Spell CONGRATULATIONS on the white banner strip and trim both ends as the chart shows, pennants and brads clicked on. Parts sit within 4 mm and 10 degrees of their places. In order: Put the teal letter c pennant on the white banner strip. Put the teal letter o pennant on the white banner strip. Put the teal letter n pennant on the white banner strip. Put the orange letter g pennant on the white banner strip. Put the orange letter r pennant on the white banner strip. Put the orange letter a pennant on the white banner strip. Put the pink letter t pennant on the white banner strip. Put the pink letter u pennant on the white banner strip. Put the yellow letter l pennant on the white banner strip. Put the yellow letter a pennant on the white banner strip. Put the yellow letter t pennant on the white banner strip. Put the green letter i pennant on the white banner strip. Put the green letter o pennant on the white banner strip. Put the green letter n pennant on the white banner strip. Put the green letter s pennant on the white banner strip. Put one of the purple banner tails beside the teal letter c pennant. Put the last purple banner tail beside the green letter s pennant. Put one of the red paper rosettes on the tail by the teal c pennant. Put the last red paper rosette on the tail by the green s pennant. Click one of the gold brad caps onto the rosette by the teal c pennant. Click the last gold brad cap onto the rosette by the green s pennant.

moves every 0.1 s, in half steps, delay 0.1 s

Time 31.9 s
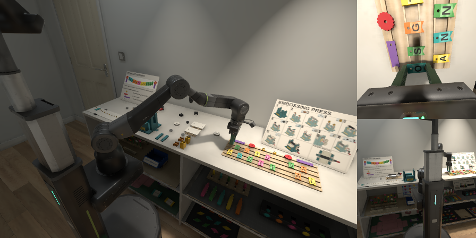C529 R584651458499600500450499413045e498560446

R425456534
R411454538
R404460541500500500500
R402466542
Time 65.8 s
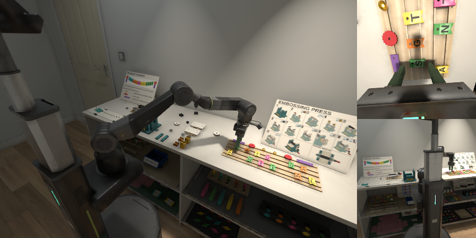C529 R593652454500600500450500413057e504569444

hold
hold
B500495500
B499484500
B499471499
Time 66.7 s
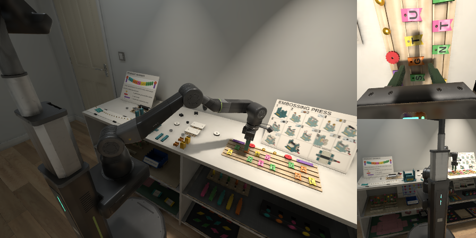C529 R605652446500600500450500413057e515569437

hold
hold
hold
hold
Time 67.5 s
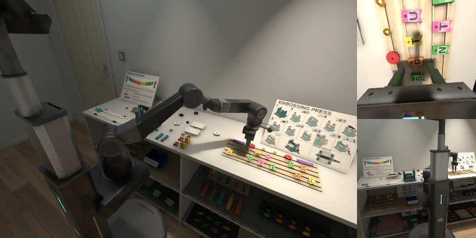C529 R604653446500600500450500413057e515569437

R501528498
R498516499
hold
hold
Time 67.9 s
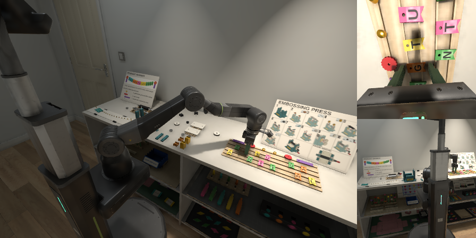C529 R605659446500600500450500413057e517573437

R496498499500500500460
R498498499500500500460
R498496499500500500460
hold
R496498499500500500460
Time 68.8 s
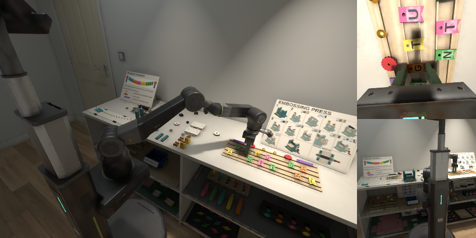C529 R605659446499600500450499413045e517573437

R498462499
R496464499
R496478499
hold
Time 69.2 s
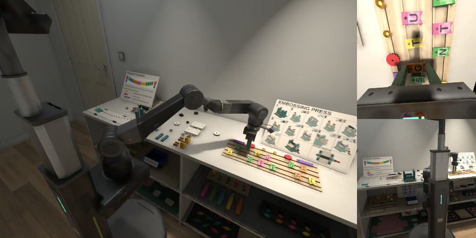C529 R605652446500600500450500413045e515570437

hold
R498498499
hold
R489496503
R473490509501500498500
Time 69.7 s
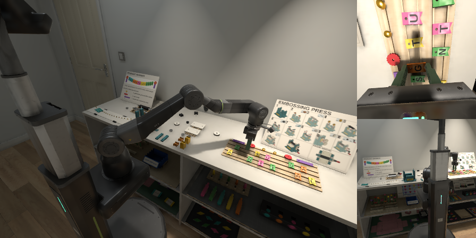C529 R605652446500600500450500413045e515570437

R451482520
R428476530
R413474539
R404472542
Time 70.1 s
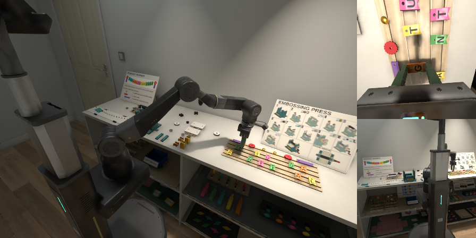C529 R595649450501600500450500413045e508559438

R402472542
R402472542
R401472544
R399472543
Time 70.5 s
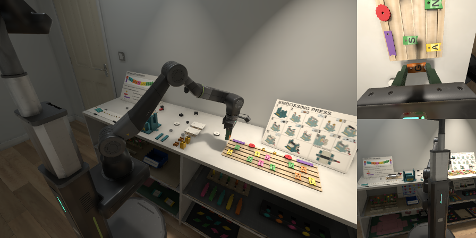C529 R575643460501600500450500413045e493543442

R400474541
R402474542
R401474544
R401474544
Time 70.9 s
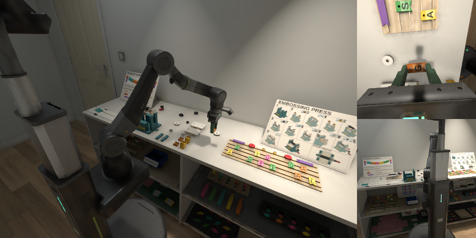C529 R553638469501600500450500413045e478531443

R401476544
R402476542
R400476541
R400474541
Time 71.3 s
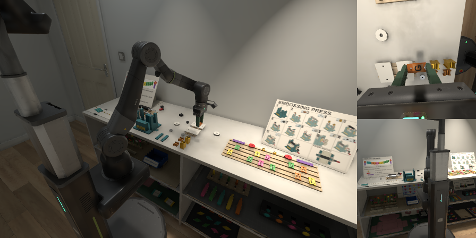C529 R532633479501600500450500413045e463523443

R401474544
R401476544
R402476542
R402476542
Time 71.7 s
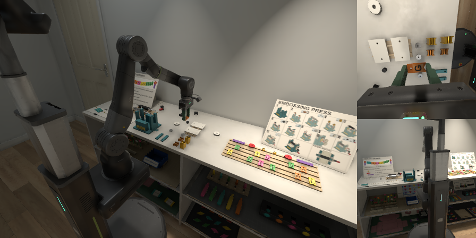C529 R510628489501600500450500413045e449518442

R402476542501502502500
R401478544
R401480544
R401482544
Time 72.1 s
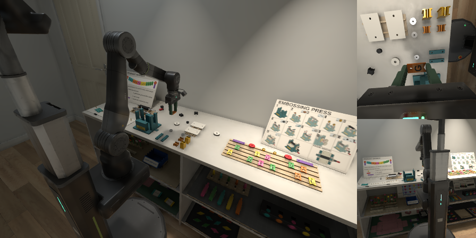C529 R489623498501600500449500414045e438514439

R401484544
R401486544
R401490544
R401494544
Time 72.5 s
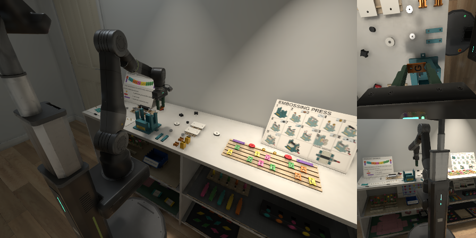C529 R467619508501600500449500414045e430513437

R401496546
R401498546
R401500544
R401502544
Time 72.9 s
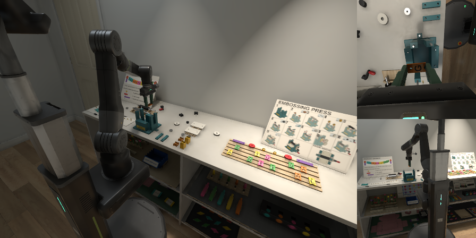C529 R445619517501600500449500414045e424514440

R401504546
R401510546
R401514544
R403518544
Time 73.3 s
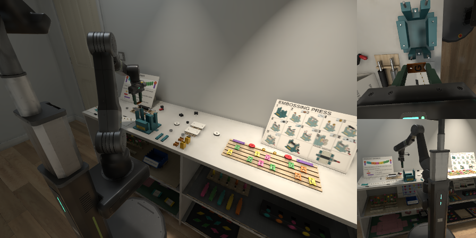C529 R423620527501600500449500414045e417516447

R404524542
R406528543
R406530543
R406534541
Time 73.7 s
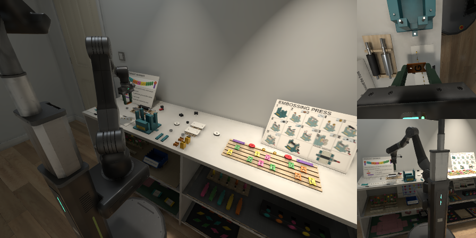C529 R402625537501600500449500414045e408521456

R409538540
R411538540
R408538542
R408538542
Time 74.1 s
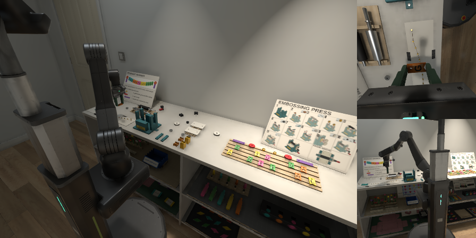C529 R382633546501600500449500414045e397529467

R409538540
R409536540
R409536540
R409538540
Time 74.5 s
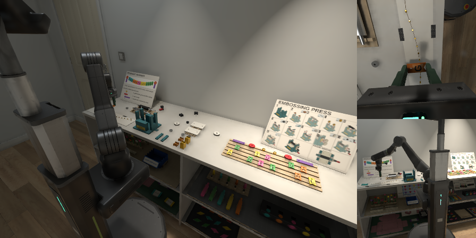C529 R361642556501600500449500414045e385541477

R411538538
R415536537
R430530531
R449522521
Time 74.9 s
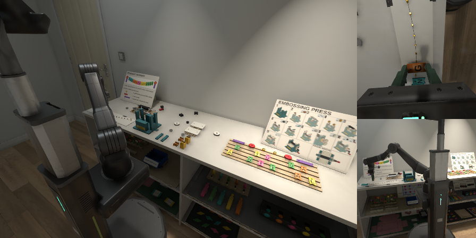C529 R341650565501600500449500414045e373557485

R470512513
hold
hold
hold
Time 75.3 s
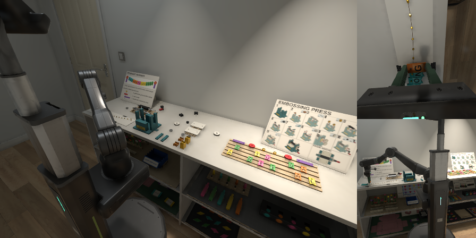C529 R333654568500600500449500414045e369564487

R501498498
hold
R494504500
R489510503
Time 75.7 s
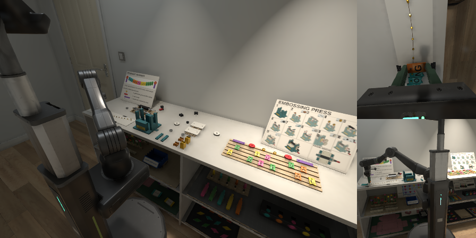C529 R333654568500600500449500414045e369564487

R489518503
R494518500
R496516499
R501516498
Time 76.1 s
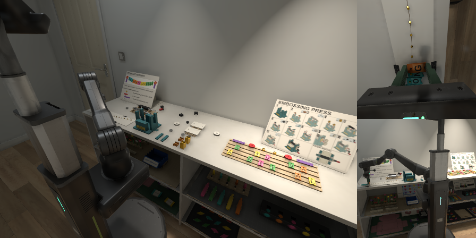C529 R331658569500600500449500414045e367568489

R501520498
R501522498
R501522498
R501524498
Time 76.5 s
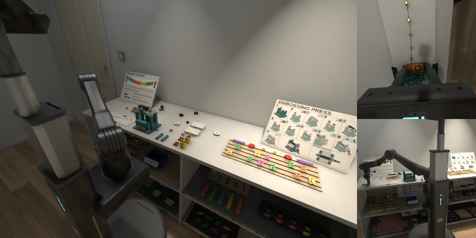C529 R331661569500600500449501414045e366570489

R501514498
R500500500
R500496500
hold
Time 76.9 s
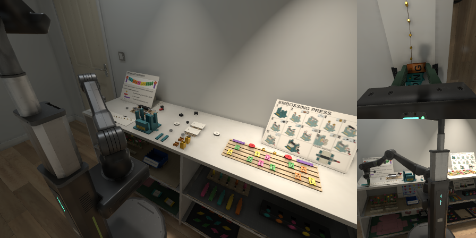C529 R331661569500600499449500414045e366570490

R500494500
hold
hold
R500496500
R500500500502500501512
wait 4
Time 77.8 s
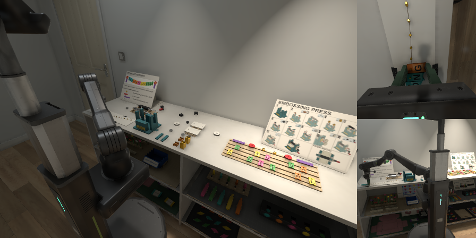C529 R331662569500600500449500414050e366570490

hold
R501494498
R503478497
R505462495
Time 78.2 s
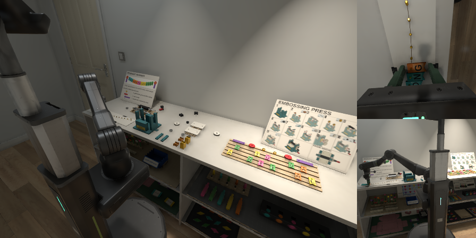C529 R331661569500600500449500414057e366570489

R515456492
R527460484
R547460473
R568462462
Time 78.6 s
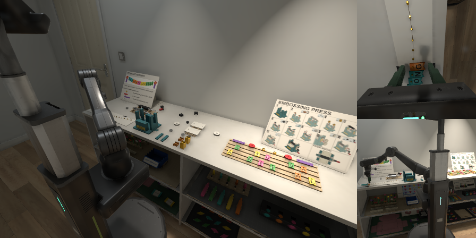C529 R335653567500600500449500414057e369563487

R582460456
R590458452
R593458448
R593458448
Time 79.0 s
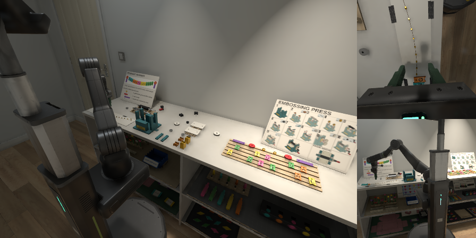C529 R353644557500600500449500414057e380546479

R592458450
R592458450
R594460451
R592460450
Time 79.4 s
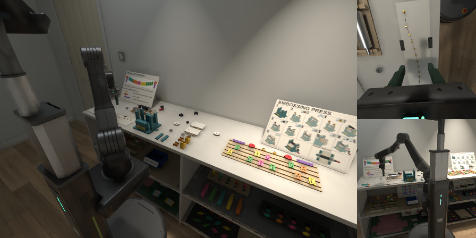C529 R374635546500600500449500414057e392532469

R592460450
R592460450
R595460449
R595464449
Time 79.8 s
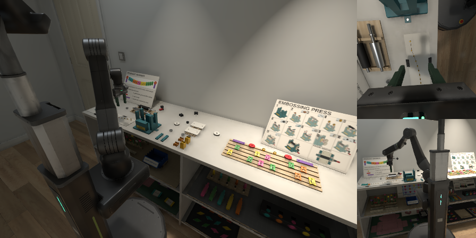C529 R394627536499600501449500414057e404522458

R595470449
R596474449
R599478448
R599482448
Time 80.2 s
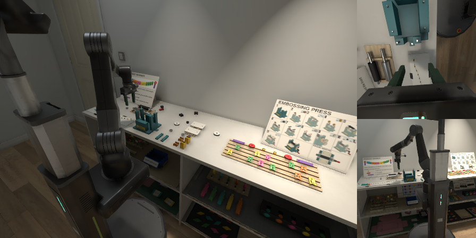C529 R415621525499600500449500414057e414516446

R599486448
R599490448
R599496446
R599500446
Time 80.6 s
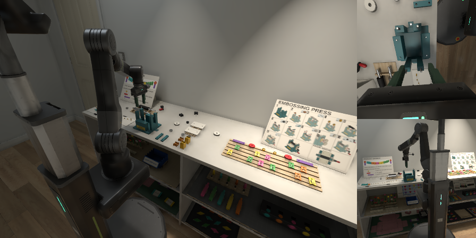C529 R436618513499600501449500414057e421513436

R601500448
R601502448
R599506448
R598510450
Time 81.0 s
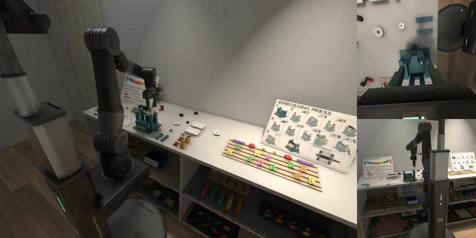C529 R458619502499600500449500414057e426511430

R600512450
R601514448
R599516448499500498500
R598520450
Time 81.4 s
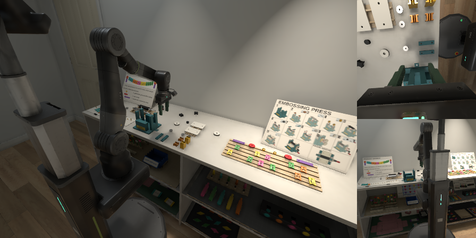C529 R479622491499600501449500414057e431512430

R598522450
R598522450
R598522450
R598524450
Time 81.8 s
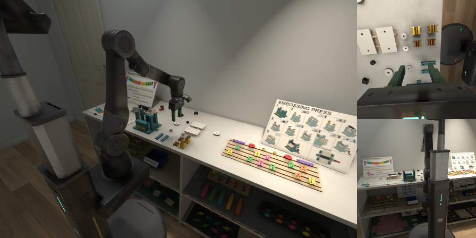C529 R500626479499600500449500414057e440513433

R600524450
R598524450
R598524450
R598522450
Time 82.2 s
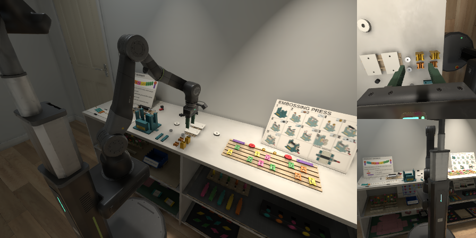C529 R522632468499600500449500414057e453517436

R598522450
R597524447
R596524449
R596522449
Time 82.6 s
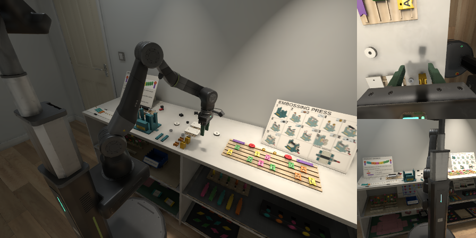C529 R543637457499600500449500414057e469524436

R595522449
R595524449
R595524449
R595522449
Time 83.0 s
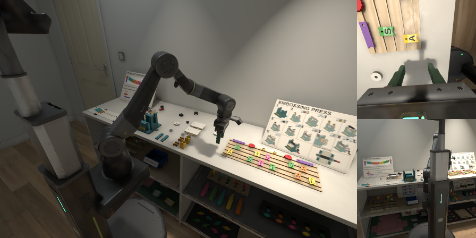C529 R565642446499600500449500414057e485533434

R592522450
R592524450
R590524452
R583520454
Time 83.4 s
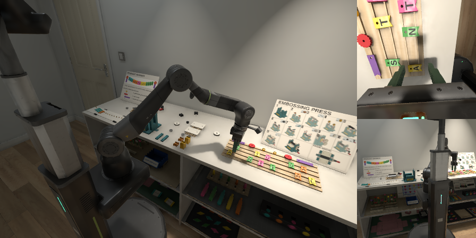C529 R585648435499600500449500414057e500546431

R563514465
R542510476
R520504489
R505500495
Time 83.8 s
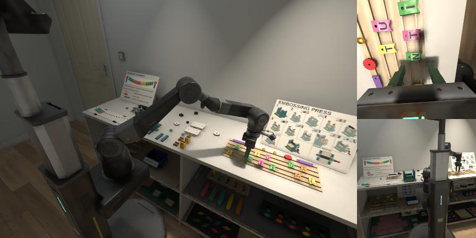C529 R598651428500600500449500414057e511559428

hold
hold
B500497500
B500488500
B500475500
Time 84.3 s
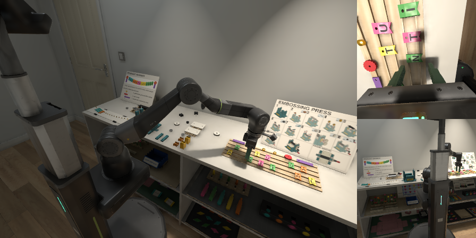C529 R599651428500600500449500414057e512560427

B500462500
B500451500
B500444499
B500439499
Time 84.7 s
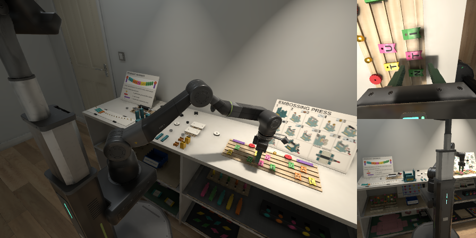C529 R612651420500600500449500414057e525560420

B500438500
B500440500
B500445500
B501452500
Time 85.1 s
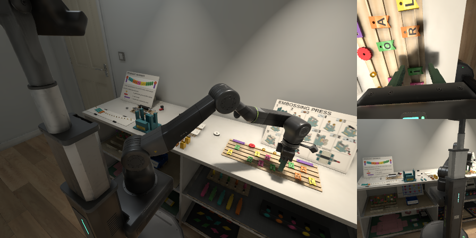C529 R635652406500600500449500414057e548560406

B501462500
B500474499
B499488499
hold
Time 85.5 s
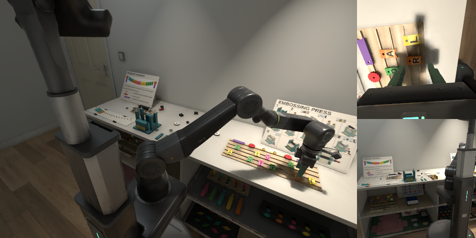C529 R650652398500600500449500414057e563559397

hold
hold
hold
hold
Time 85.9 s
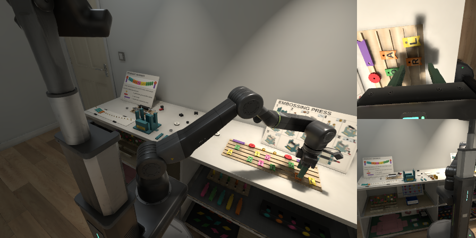C529 R650651397500600500449500414057e563560397

hold
R501514504
R506528508500498500500
R505534505
